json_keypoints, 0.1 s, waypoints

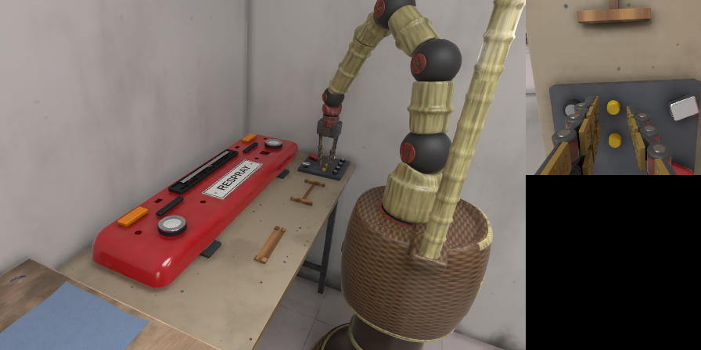R 388 -363 863, 0 0 -100, 100 0 0, 30. Base. Camera 69 958 1471, 37 -81 -46, -90 -43 3
{"arm": {"points": [388.2, -363.1, 983.5, 363.2, -363.3, 863.5, 413.0, -363.1, 863.4]}, "base": [0.0, 0.0, 0.000]}

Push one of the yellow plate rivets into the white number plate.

{"arm": {"points": [388.7, -364.0, 973.3, 363.2, -363.7, 853.4, 413.0, -363.0, 853.2]}, "base": [0.1, 0.1, 0.000]}
